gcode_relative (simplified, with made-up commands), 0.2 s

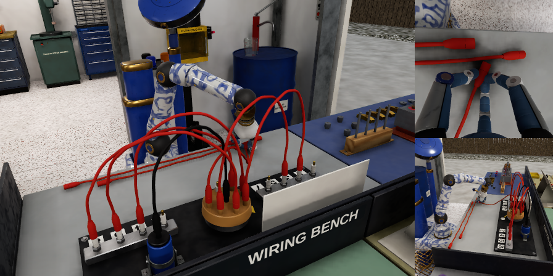R 340 283 14, -34 25 -91, 51 86 5, 9, tips 0 -18 144, 3 7 142, -8 7 142. Base. Camera 1258 -283 592, -82 36 -45, 42 91 -4

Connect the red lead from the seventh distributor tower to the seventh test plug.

G91 G1 X0.1 Y0.2 Z13.6 A-0.1 B-0.6 C0.0 S15.0
M100 (index) 1.2 -0.7 0.2
M100 (middle) -0.2 -1.1 -0.5
